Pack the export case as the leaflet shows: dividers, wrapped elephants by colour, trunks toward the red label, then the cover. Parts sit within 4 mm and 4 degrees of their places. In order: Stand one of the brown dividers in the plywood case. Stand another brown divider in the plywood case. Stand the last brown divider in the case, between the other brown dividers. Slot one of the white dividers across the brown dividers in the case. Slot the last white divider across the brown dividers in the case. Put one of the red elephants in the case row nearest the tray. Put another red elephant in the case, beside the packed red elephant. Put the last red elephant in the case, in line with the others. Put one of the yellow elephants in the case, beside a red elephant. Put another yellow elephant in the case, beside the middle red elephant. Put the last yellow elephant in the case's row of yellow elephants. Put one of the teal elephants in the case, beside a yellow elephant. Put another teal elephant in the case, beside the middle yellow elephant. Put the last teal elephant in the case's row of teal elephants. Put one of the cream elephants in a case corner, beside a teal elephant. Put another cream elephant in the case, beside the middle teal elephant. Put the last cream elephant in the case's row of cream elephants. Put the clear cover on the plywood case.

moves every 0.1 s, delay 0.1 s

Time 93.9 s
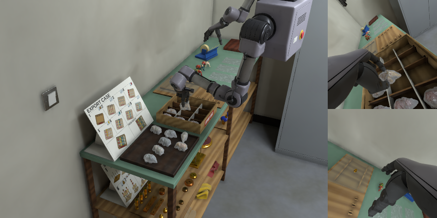C531 R581681777500600500420500559096t515488623i526605624m505606625r484606622l460602603e653570769 L529739675499600503466502406015t515473624i522433625m505455563r488457555l472460551e589694613

L500513500
L500518500
L500520500499499500500
L500522500
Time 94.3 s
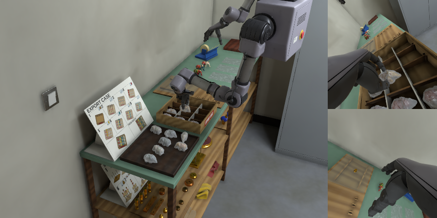C531 R581681777500600500420500559096t515488623i526605624m505606625r484606622l460602603e653570769 L529745675499600503467502406015t515473624i522433625m505455563r488457555l472460551e588694613

L500522500
L500519499
L500514500t503482495i498517495
L500508500t501494499i499506499
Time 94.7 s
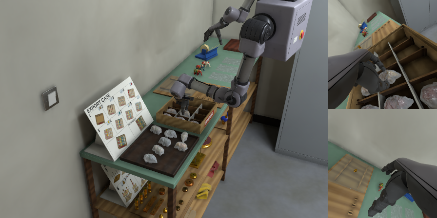C531 R581681777500600500420500559096t515488623i526605624m505606625r484606622l460602603e653570769 L530754675499600502467502406015t515473624i522433625m505455563r488457555l472460551e588694614

L500503500t500501500i500499500
hold
Lt500501500
L500500500i500500499
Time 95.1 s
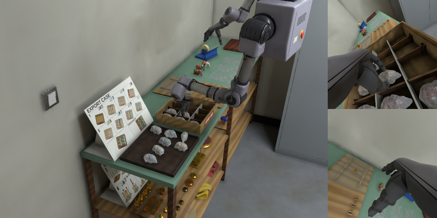C531 R581681777500600500420500559096t515488623i526605624m505606625r484606622l460602603e653570769 L530755675499600502467502406017t515475624i522431626m505455563r488457555l472460551e588694614

Lt500503500i500497500
hold
Lt500504500i500499500
Li500501500
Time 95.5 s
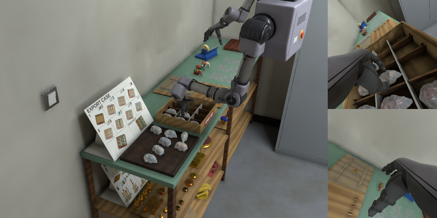C531 R581681777500600500420500559096t515488623i526605624m505606625r484606622l460602603e653570769 L530755675499600502467502406019t515476624i523428625m505455563r488457555l472460551e588694614

L500496499
L500487499t501504500
L499478495500497500500
L499473486501490500500t500501500m500501504r500501503l500501503
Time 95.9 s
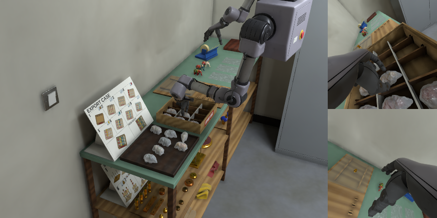C531 R581681777500600500420500559096t515488623i526605624m505606625r484606622l460602603e653570769 L530751674499600502468502405022t515479624i523430625m505455563r488457555l472460551e589694613

L498475477501480499500t499502500i500497500m500502507r500501505l501502505
L498485472501471499500m500502507r500501505l501502506
L498494472501464499500m500500506r500501505
L499499470501461500500i500499500m500499504r500501505l500501503
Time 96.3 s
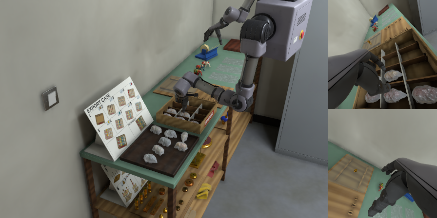C531 R581681777500600500420500559096t515488623i526605624m505606625r484606622l460602603e653570769 L528743665499600503500503400024t515481624i523427625m505457570r488458560l473462557e598695599

L498500470501461500500m500499503r500501504
L497500471501461501500m500500502r500501503
L497501472501460501500l500500501
L498501472501461501500
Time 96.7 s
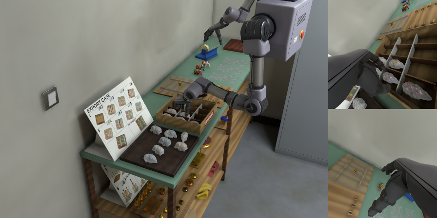C531 R581681777500600500420500559096t515488623i526605624m505606625r484606622l460602603e653570769 L527743652497600504555504416025t515481624i523427625m505456574r489460565l473463559e613693592

L498501472500461501500
L498501471500461502500
L498501471500460502500
L498500472500461502500
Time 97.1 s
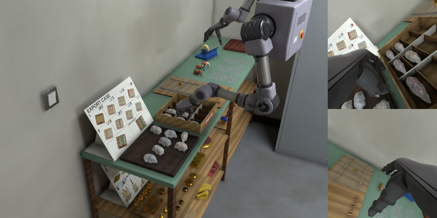C531 R581681777500600500420500559096t515488623i526605624m505606625r484606622l460602603e653570769 L526743640495600503591506460025t515481624i523427625m505457574r489460566l473463559e624690594

L498501473499462501500
L498501472499461501500
L497501472499460501500
L497501472499460502500
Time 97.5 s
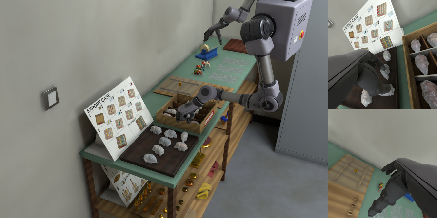C531 R581681777500600500420500559096t515488623i526605624m505606625r484606622l460602603e653570769 L526743628493600499599507515025t515481624i523427625m505457574r489460566l473463559e625690596

L497501472498461501500
L497501472498461501500
L496500472498461501500
L497500472498461500500
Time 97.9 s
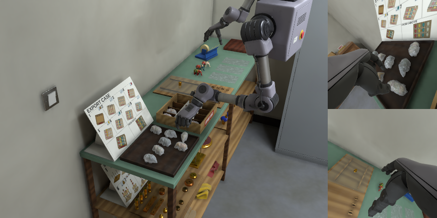C531 R581681777500600500420500559096t515488623i526605624m505606625r484606622l460602603e653570769 L524743616492600494574509566025t515481624i523427625m505457574r489460566l473463559e618693598

L497501471498461500500
L496504469498462500500
L496508471498468499500
L497513478498480499500
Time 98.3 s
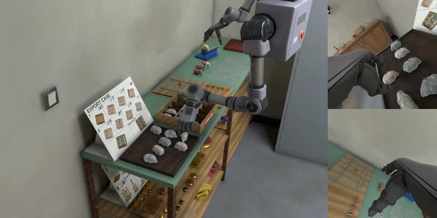C531 R581681777500600500420500559096t515488623i526605624m505606625r484606622l460602603e653570769 L523744603496599490529511595025t515481624i523427625m505457574r489460566l473463559e604695595

L499514488499491499500
L500509495
hold
L500500500
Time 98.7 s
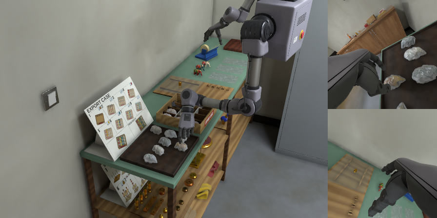C531 R581681777500600500420500559096t515488623i526605624m505606625r484606622l460602603e653570769 L522748599498599489517512598025t515481624i523427625m505457574r489460566l473463559e601695593

hold
L500503500
L500510502
L500516503
L500518502
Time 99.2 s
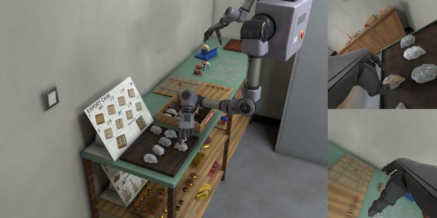C531 R581681777500600500420500559096t515488623i526605624m505606625r484606622l460602603e653570769 L523751599498599488517512598025t515481624i523427625m505457574r489460566l473463559e600695595

L500515501t501497500i500502500
L500509500t500495500i499504500
hold
Lt500496500i500504500
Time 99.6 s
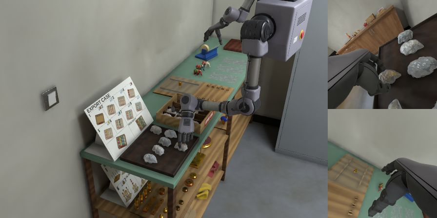C531 R581681777500600500420500559096t515488623i526605624m505606625r484606622l460602603e653570769 L523756599498599488517512598020t515478624i523429625m505457574r489460566l473463559e600695596

Lt500496500i499505500
Lt500496500
Lt500498499i500503499
Lt501490498i499511497m500500498r500500498l500500498
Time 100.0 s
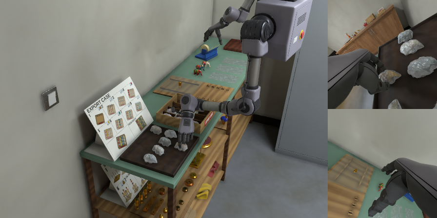C531 R581681777500600500420500559096t515488623i526605624m505606625r484606622l460602603e653570769 L523756599498599488517512598016t515475624i522432626m505457574r489460566l473463559e600695595

Lt502481495i498519494m500500497r500500497
L500496500t502478494i498521493m500500497l500500497
L500487500t503477493i498521492m500500497r500500497
L500476502499502500500t504476493m500500497r500500497l500500498
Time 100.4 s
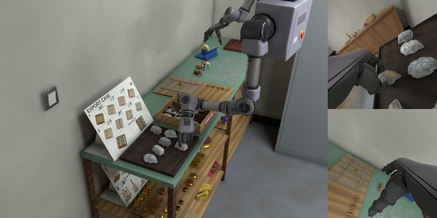C531 R581681777500600500420500559096t515488623i526605624m505606625r484606622l460602603e653570769 L523754599498599489517512598014t513474624i522434625m505456571r489460563l473463556e600695595

L502465506500506500500t505477493i498521492m500500497l500500498
L505462512500514500500t506477493m500500497r500500497l500500498
L508471517500527500500
L510484522501535499500m500500497r500499497l500499498
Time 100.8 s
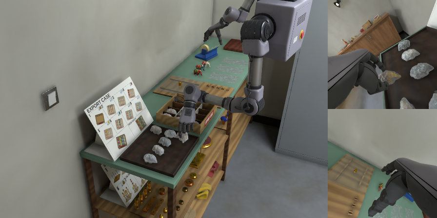C531 R581681777500600500420500559096t515488623i526605624m505606625r484606622l460602603e653570769 L524740604496599489538512592014t513474624i522434625m505456567r489460559l473463554e609694595

L511492523501538499500
L511496525501540499500m500500497l500499498
L511499525501541500500m500499498r500499499
L510500525501540500500
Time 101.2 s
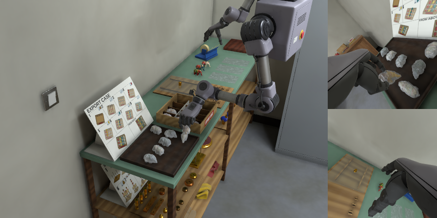C531 R581681777500600500420500559096t515488623i526605624m505606625r484606622l460602603e653570769 L529738614493600493582509557014t513474624i522434625m505456564r488459557l473461552e625690595

L510500524501540499500m500499499r500499499l500499499
L510500525501540499500
L510500525501540499500
L511501525501540499500
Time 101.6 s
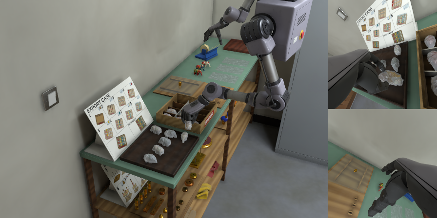C531 R581681777500600500420500559096t515488623i526605624m505606625r484606622l460602603e653570769 L533738625493600498600507502015t513474624i522434625m505455563r488458556l472461551e634686593

L510501525501539499500
L510500525501540499500
L509500525501540499500
L510500526500541499500
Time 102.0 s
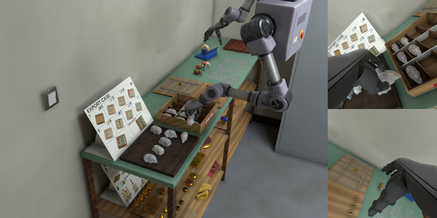C531 R581681777500600500420500559096t515488623i526605624m505606625r484606622l460602603e653570769 L537738635494600501585506448015t513474624i522434625m505455563r488458556l472461551e633686588

L510500526500540499500
L510500526500540498500
L510500526500541498500t506476493r500499500l500499500
L509500526500540499500
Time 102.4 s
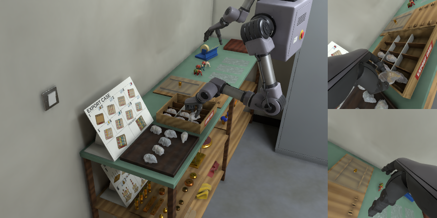C531 R581681777500600500420500559096t515488623i526605624m505606625r484606622l460602603e653570769 L541738646496600502542504410015t514474624i522434625m505455563r488458556l472460551e623689586

L510500526500541499500
L510500526499540499500
L511500529499539499500
L511502530500534499500
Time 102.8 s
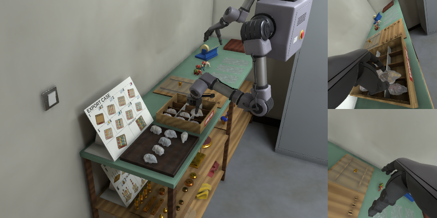C531 R581681777500600500420500559096t515488623i526605624m505606625r484606622l460602603e653570769 L546738657497600502485502401015t515474624i522434625m505455563r488457556l472460551e611694595

L509504525500521499500
L507505518500510499500
L504503509500503499500
L502501503500501499500
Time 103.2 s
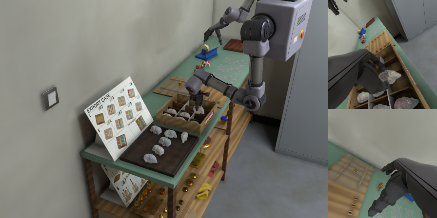C531 R581681777500600500420500559096t515488623i526605624m505606625r484606622l460602603e653570769 L549739665499600503466502406015t515474624i522434625m505455563r488457556l472460551e609694606

hold
L500500500
L499504500
L499512499
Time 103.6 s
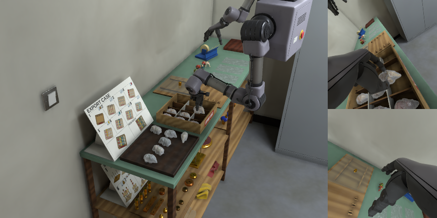C531 R581681777500600500420500559096t515488623i526605624m505606625r484606622l460602603e653570769 L549740665499600502466502406015t515474624i522434625m505455563r488457556l472460551e609694606

L499520499
L500526499
L500527500500499500500
L500525500
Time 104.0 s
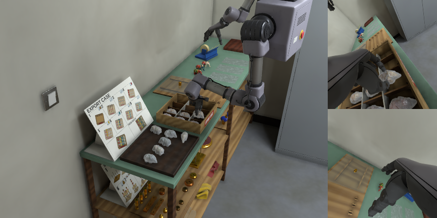C531 R581681777500600500420500559096t515488623i526605624m505606625r484606622l460602603e653570769 L549750665500600502466502406015t515474624i522434625m505455563r488457556l472460551e608695605

L500519500t503485496i499513496
L500510500t501497500i500502500
Lt500501500i500499500
L500500500
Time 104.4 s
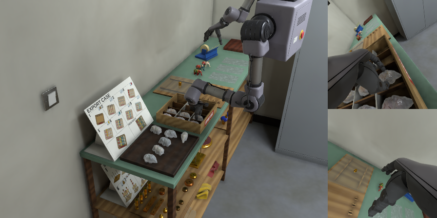C531 R581681777500600500420500559096t515488623i526605624m505606625r484606622l460602603e653570769 L549755665499600502466502406017t515475625i522432626m505455563r488457556l472460551e607695605

Lt500501500
Lt500501500i500500499
Lt500503500i500498500
Lt500504500
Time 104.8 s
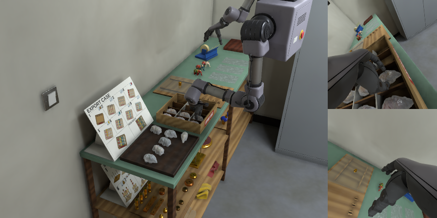C531 R581681777500600500420500559096t515488623i526605624m505606625r484606622l460602603e653570769 L549755665499600502467502406018t515475624i523430625m505455563r488457556l472460551e607695605

Lt500505500
hold
Lt500505500i500501500
L500492499t500505500
L499482499t500506501
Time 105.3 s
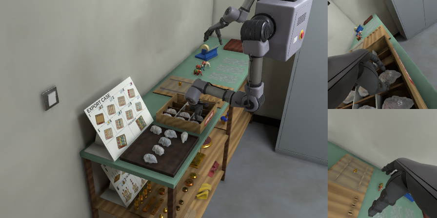C531 R581681777500600500420500559096t515488623i526605624m505606625r484606622l460602603e653570769 L549755665499600502466502406019t515477624i523430625m505455563r488457556l472460551e608695605

L491474492t500503501m500500501
L481470483501501500500t500501500i500498500m500501505r500502504l500502504
L467477471501501499500i500496500m500502507r500501505l501503505
L458490463502501498500m500501507r500501505l501502506
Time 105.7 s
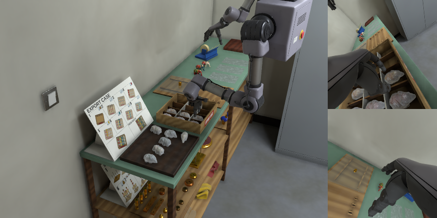C531 R581681777500600500420500559096t515488623i526605624m505606625r484606622l460602603e653570769 L543744660499600503466503406024t515481624i523429625m505456566r488458558l473461553e600695595

L453498458502501498500m500500506r500501505l500501504
L453500457503501498500r500501505l500500503
L452500458503501499500m500500503r500501504
L452500458503501499500l500500501
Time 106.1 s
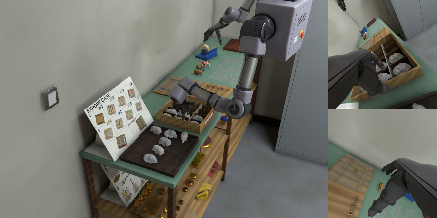C531 R581681777500600500420500559096t515488623i526605624m505606625r484606622l460602603e654570769 L524743643502600506464506407025t515481624i523426625m505457573r489459565l473463559e576687574

L452500457
L453500457502501499500
L455500460502501499500
L460500465502500499500
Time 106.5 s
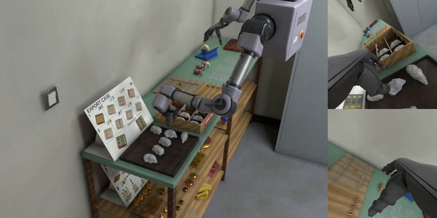C531 R581681777500600500420500559096t515488623i526605624m505606625r484606622l460602603e654570769 L503743625504599510463510408025t515481624i523426625m505457574r489460566l473463559e559677567

L469500472
L478500480
L489500490
hold
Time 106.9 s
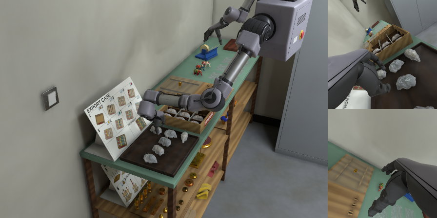C531 R581681777500600500420500559096t515488623i526605624m505606625r484606622l460602603e653570769 L491743614505599511463512408025t515481624i523426625m505457574r489460566l473463559e551673569

hold
L500501500500501500500
B502507508
L500500500500500500500 B507520524
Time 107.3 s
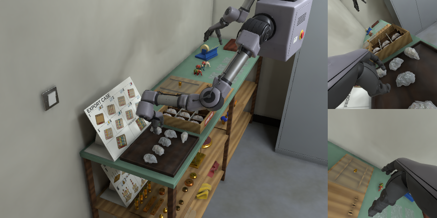C531 R581681777500600500419500559096t515488623i526605624m505606625r484606622l460602603e652570769 L491743614505599511463512408025t515481624i523426625m505457574r489460566l473463559e550673568

B512535541
B514544550
B514544549
B511534539
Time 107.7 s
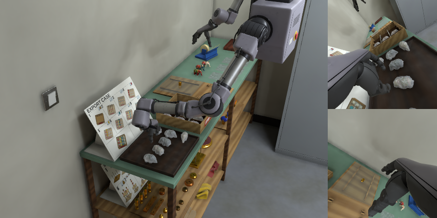C531 R552681760500600500413500549096t515488623i526605624m505606625r484606622l460602603e621570759 L483743587503599511474512404025t515481624i523426625m505457574r489460566l473463559e547673547

B506518521
hold
hold
hold
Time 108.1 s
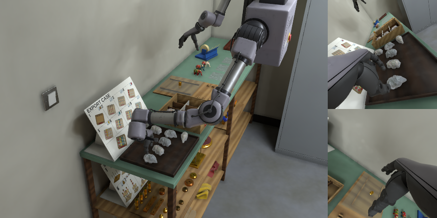C531 R540681751500600500410500544096t515488623i526605624m505606625r484606622l460602603e613570755 L480743574503599512480512403025t515481624i523426625m505457574r489460566l473463559e547673541

hold
hold
hold
L500508500
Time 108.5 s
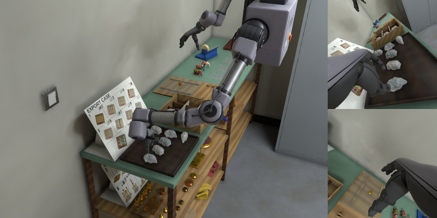C531 R541681751500600500410500544096t515488623i526605624m505606625r484606622l460602603e613570756 L481743575503599512479512403025t515481624i523426625m505457574r489460566l473463559e547673541

L499516500
L499522501
L499524500500499500500
L500522500
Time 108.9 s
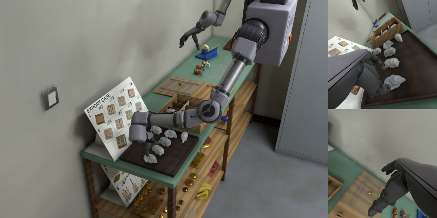C531 R540681751500600500410500544096t515488623i526605624m505606625r484606622l460602603e613570756 L480750575503599512480512403025t515481624i523426625m505457574r489460566l473463559e544675547

L500518500t500499500i500501500
L499510499t500495500i499504500
L499504500
L500501500i499504500
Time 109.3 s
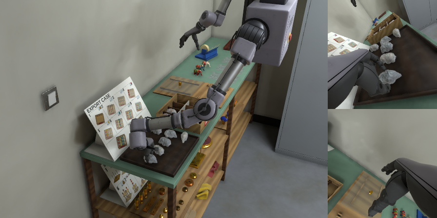C531 R540681751500600500410500544096t515488623i526605624m505606625r484606622l460602603e613570756 L480756574503599512480512403021t515479624i523429625m505457574r489460566l473463559e542675551

Lt500497500i500499500
Lt500497500
Lt500496500
Lt500496500
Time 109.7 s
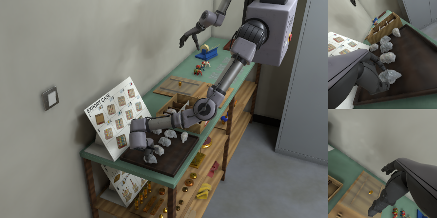C531 R540681751500600500410500544096t515488623i526605624m505606625r484606622l460602603e613570756 L480756574503599512480512403017t515474624i523428625m505457574r489460566l473463559e542675551

Lt500496500
Lt501498500i500503500
Lt501490497i499512497m500500498r500500498l500500499
Lt502482494i498520494m500500497r500500497l500500497
Lt502479493i498522493m500500497
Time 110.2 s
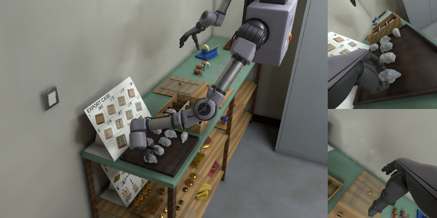C531 R541681751500600500410500544096t515488623i526605624m505606625r484606622l460602603e613570756 L480756575503599512480512403014t515472624i523430625m505457573r489460565l473463559e542675551

L500498500t503479493m500500497r500500497
L500490500m500500497r500500497l500500498
L500479500t505479493m500500497l500500498
L504465505498497501500m500500497r500500497l500500498
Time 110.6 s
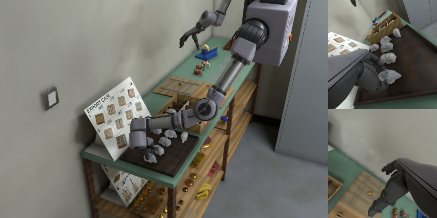C531 R541681751500600500410500544096t515488623i526605624m505606625r484606622l460602603e613570756 L480753575503599512480512403012t513471624i522431625m505457569r489460561l473463555e544675547

L509458513497493501500m500500497l500499498
L520467526495489501500
L526480536494487501500m500500497r500499498l500499498
L524491534496489501500
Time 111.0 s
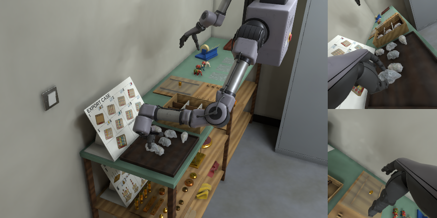C531 R540681751500600500410500544096t515488623i526605624m505606625r484606622l460602603e613570756 L485739582499600505492505400012t513471624i522431625m505457566r488460559l473462553e558675535

L516497524499493501500
L507499512m500499499r500499499l500499499
hold
hold
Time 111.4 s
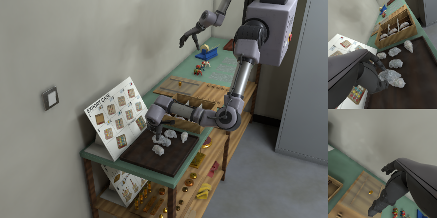C531 R541681751500600500410500544096t515488623i526605624m505606625r484606622l460602603e613570756 L492738591498600502501502400013t513471624i522431625m505456564r488458557l472461552e564678536

hold
hold
B500499499
B501493495
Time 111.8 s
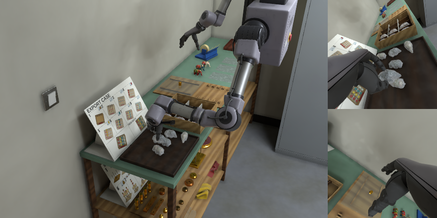C531 R541681751500600500410500545096t515488623i526605624m505606625r484606622l460602603e613570756 L491738590498600502500502400013t513471624i522431625m505456563r488458556l472460551e564678536

B503483488
B505470479
B507458470
B508448463
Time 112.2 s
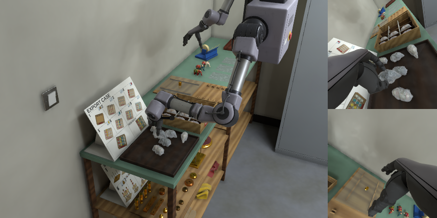C531 R551681766500600500413500550096t515488623i526605624m505606625r484606622l460602603e624570767 L493737608498600503495502400013t513471624i522431625m505456563r488458556l472460551e562678550

B509441459
L501500501t506479493m500499499r500499499l500499499 B509438456
B509436454
B509436454
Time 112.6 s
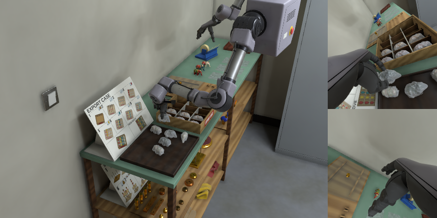C531 R578681799500600500420500560096t515488623i526605624m505606625r484606622l460602603e651570790 L500737650499600503482502402013t514471624i522431625m505455563r488457556l472460551e561678584

B509439457
B508446461
B507454466
B506462473
